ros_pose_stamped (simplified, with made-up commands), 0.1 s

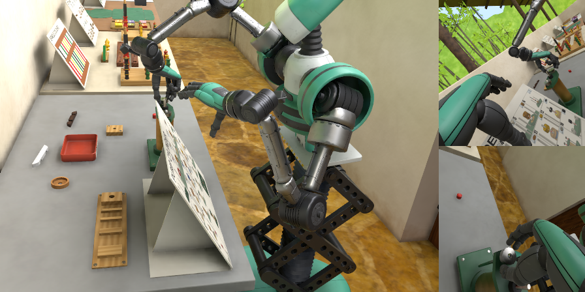R 473 -165 1012, -1 1 -100, -71 -70 0, 36, tips 15 21 124, 23 72 125, 6 72 125, -10 40 65, -21 40 59. L 410 206 1118, 31 -52 -80, -41 69 -60, 96, tips 15 12 123, 21 -106 124, 4 -106 125, -13 -107 122, -28 -104 102. Base. Camera 584 1169 1536, -20 -86 -46, -98 19 7
right_pose: {position: {x: 0.4734, y: -0.1653, z: 1.0124}, orientation: {x: -0.923, y: 0.384, z: 0.007, w: 0.003}}
right_gripper: {position: 0.0363}
right_thumb: {thumb_x: 0.0150, thumb_y: 0.0209, thumb_z: 0.1243}
right_index: {index_x: 0.0234, index_y: 0.0724, index_z: 0.1253}
right_middle: {middle_x: 0.0058, middle_y: 0.0721, middle_z: 0.1254}
right_ring: {ring_x: -0.0102, ring_y: 0.0401, ring_z: 0.0655}
right_little: {little_x: -0.0212, little_y: 0.0395, little_z: 0.0591}
left_pose: {position: {x: 0.4102, y: 0.2062, z: 1.1176}, orientation: {x: -0.252, y: 0.914, z: -0.306, w: 0.084}}
left_gripper: {position: 0.0960}
left_thumb: {thumb_x: 0.0151, thumb_y: 0.0120, thumb_z: 0.1231}
left_index: {index_x: 0.0211, index_y: -0.1057, index_z: 0.1242}
left_middle: {middle_x: 0.0040, middle_y: -0.1062, middle_z: 0.1253}
left_ring: {ring_x: -0.0125, ring_y: -0.1069, ring_z: 0.1215}
left_little: {little_x: -0.0281, little_y: -0.1044, little_z: 0.1022}
base: {forward: 0.0000, left: 0.0000, turn_left: 0.000}

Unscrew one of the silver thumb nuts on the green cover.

right_pose: {position: {x: 0.4733, y: -0.1656, z: 1.0121}, orientation: {x: -0.930, y: 0.367, z: 0.007, w: 0.003}}
right_gripper: {position: 0.0269}
right_thumb: {thumb_x: 0.0150, thumb_y: 0.0258, thumb_z: 0.1243}
right_index: {index_x: 0.0234, index_y: 0.0674, index_z: 0.1253}
right_middle: {middle_x: 0.0064, middle_y: 0.0669, middle_z: 0.1254}
right_ring: {ring_x: -0.0102, ring_y: 0.0401, ring_z: 0.0665}
right_little: {little_x: -0.0208, little_y: 0.0396, little_z: 0.0592}
left_pose: {position: {x: 0.4100, y: 0.2060, z: 1.1178}, orientation: {x: -0.252, y: 0.914, z: -0.306, w: 0.084}}
base: {forward: 0.0000, left: 0.0001, turn_left: 0.000}
